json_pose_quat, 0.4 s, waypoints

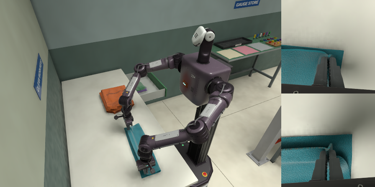R 540 -167 847, 0 0 -100, -6 -100 0, 4. L 562 228 847, 1 0 -100, 100 -6 1, 3. Base. Camera 796 776 1921, -30 -74 -60, -92 39 -3
{"right": {"position": [0.540, -0.167, 0.847], "rotation": [0.001, -1.000, 0.028, -0.002], "gripper": 0.004}, "left": {"position": [0.562, 0.228, 0.847], "rotation": [0.004, 0.727, 0.686, 0.004], "gripper": 0.003}, "base": [0.000, 0.000, 0.000]}

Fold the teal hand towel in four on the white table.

{"right": {"position": [0.551, -0.168, 0.836], "rotation": [-0.054, -0.998, 0.045, 0.000], "gripper": 0.002}, "left": {"position": [0.572, 0.224, 0.837], "rotation": [-0.001, 0.728, 0.686, 0.003], "gripper": 0.002}}
